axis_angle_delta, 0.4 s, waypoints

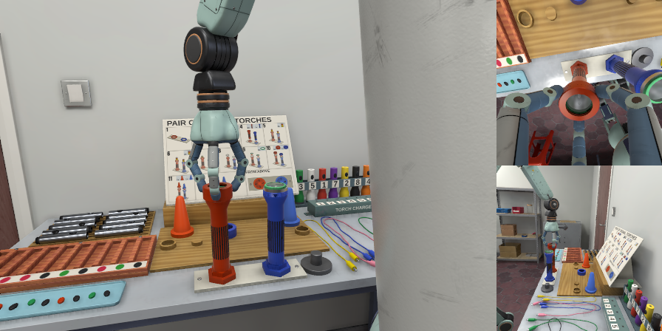R 396 111 199, 0 0 -100, -83 -56 0, 54, tips 0 -35 146, 30 17 146, -31 17 146. Base. Camera -134 303 351, 88 -43 -19, -45 -89 -3

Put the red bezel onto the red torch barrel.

position: 0.0 0.0 -0.1; rotation: -0.01 0.01 1.00 28.2; gripper: 6.6; thumb: 0.0 -0.7 0.0; index: 0.6 0.3 0.0; middle: -0.5 0.3 0.0
base: 0.0 0.0 0.0
